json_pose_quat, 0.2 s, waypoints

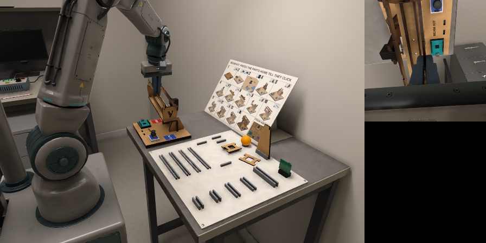R 422 336 1068, 0 20 -98, -100 2 1, 3. Base. Camera 123 -554 1370, 38 82 -43, 90 -43 -1
{"arm": {"position": [0.422, 0.336, 1.068], "rotation": [0.070, -0.695, 0.712, 0.072], "gripper": 0.003}, "base": [0.000, 0.000, 0.000]}

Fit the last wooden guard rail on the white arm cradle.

{"arm": {"position": [0.423, 0.337, 1.058], "rotation": [0.076, -0.698, 0.709, 0.071], "gripper": 0.000}}
